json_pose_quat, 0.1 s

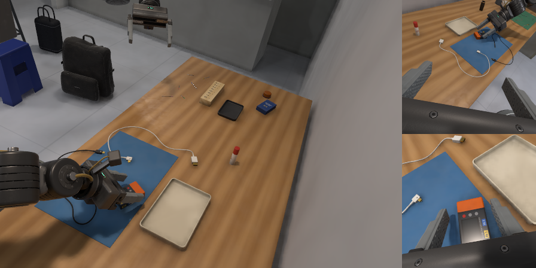R 712 -116 839, 36 67 -64, 88 -48 0, 65. L 550 284 1032, 44 -75 -49, -86 -52 2, 110. Camera 935 -526 1425, -15 76 -64, 93 33 18
{"right": {"position": [0.712, -0.116, 0.839], "rotation": [0.217, -0.779, -0.463, -0.363], "gripper": 0.065}, "left": {"position": [0.550, 0.284, 1.032], "rotation": [0.257, 0.753, -0.420, 0.436], "gripper": 0.110}}

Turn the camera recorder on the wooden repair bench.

{"right": {"position": [0.717, -0.109, 0.823], "rotation": [0.215, -0.781, -0.461, -0.362]}, "left": {"position": [0.549, 0.284, 1.032]}}
